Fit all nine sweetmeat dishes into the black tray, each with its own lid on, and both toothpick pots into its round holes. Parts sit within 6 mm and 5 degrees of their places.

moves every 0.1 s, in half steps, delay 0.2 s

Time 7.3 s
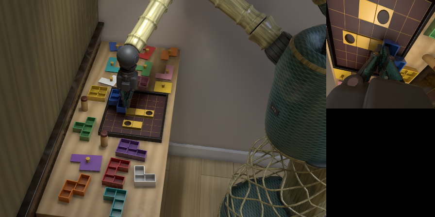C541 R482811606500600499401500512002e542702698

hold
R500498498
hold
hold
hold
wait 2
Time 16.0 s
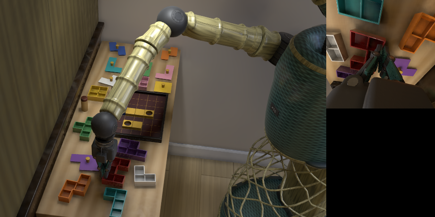C541 R466818518500600500402500521003e522715613

R515452546500536500500e509454546
R520468566500552500500e513446558
R524484579500562498500e516446562
R528492587500566498500e520444564
R528496589502568498500e522448561
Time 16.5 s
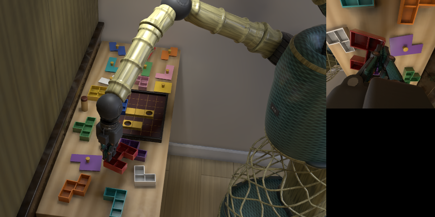C541 R470807529499600500414499552003e525703623

R530498591502570500500e525448557
R528498589502570500500e529448555
R528498589500570498500
R528498589500570498500
R528498589502570500500e537450543
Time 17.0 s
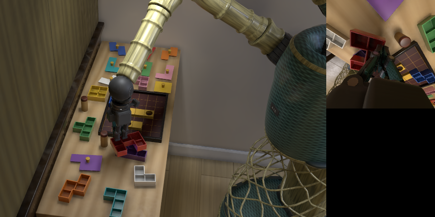C541 R479806554499600500464500593003e532688640

R528498589502570500500
R530498589500570500500
R528496589500570500500e541454535
R528496589502570500500e541456531
R528498589502570498500
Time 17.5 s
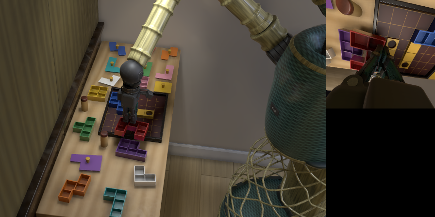C541 R487806578499600500530501595003e543673652

R528498587500570500500
R528498587500570500500
R530498589500568500500e544462515
R528498589502568500500e544464515
R528498587502568500500e542466507
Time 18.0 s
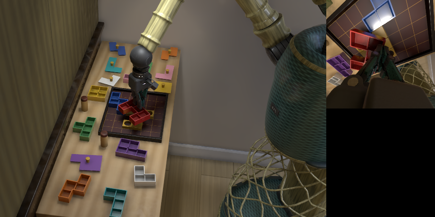C541 R496806603500600499583500556003e556661658

R528500583500566500500e538470503
R524504571500558500500e528478499
R517510558502546500500e516486496
R511512536502528500500e506494492
R506508516502514500500
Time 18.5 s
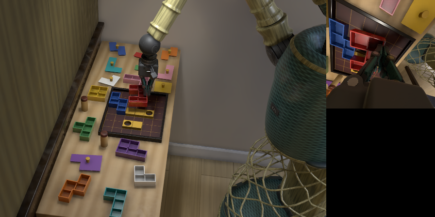C541 R503807625500600499600500499003e566653661

R502504506
hold
hold
hold
R502498498
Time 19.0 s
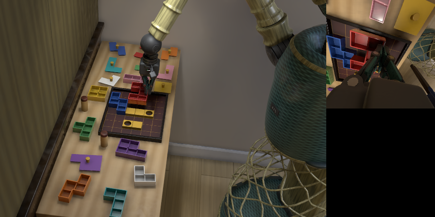C541 R505809629500600500599500489003e567652659

hold
hold
R502498498
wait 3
R500502498
R500504496498502502500
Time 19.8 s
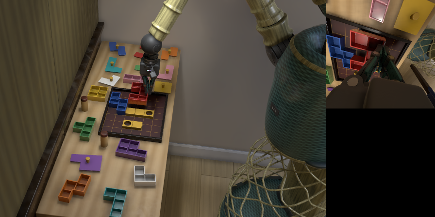C541 R505809628500600500599500489003e567652659

R500506496
R500508498
R500508498
R500508500
R500508500
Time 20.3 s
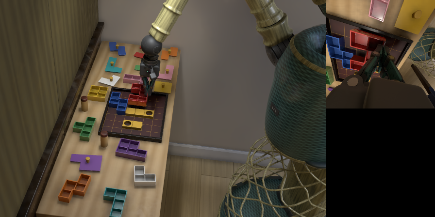C541 R505811628500600500599500488003e566653658

R500508500
R500508500
R500508498
R500508498
R500508500
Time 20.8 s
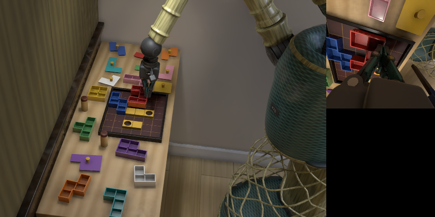C541 R505813628500600500599500488003e564654657

R500508500
R500508500
R498508500
R498508498
R500506498
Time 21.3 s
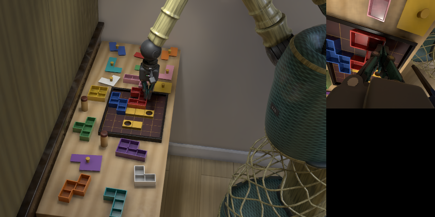C541 R504816628500600500599500488003e562655656

R500504500e496506508
Re498504512
hold
hold
R502498498
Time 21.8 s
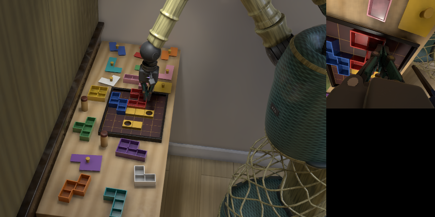C541 R504818628500600500599500488003e561657657

hold
R500500500500500500510
R500500500500500500509
hold
hold
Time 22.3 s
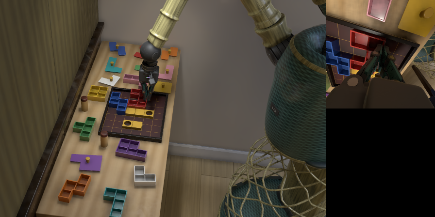C541 R504818628500600500599500488010e561657657

R500496500
R500490500
R502478500
R502462500
R502458506
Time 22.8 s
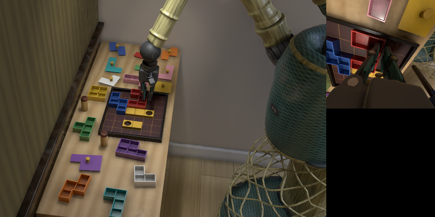C541 R504817628500600500599500488015e561656657

R500466518
R501482536
R499492556500502498500
R500500570500504498500e513506554
R500502576e513506558
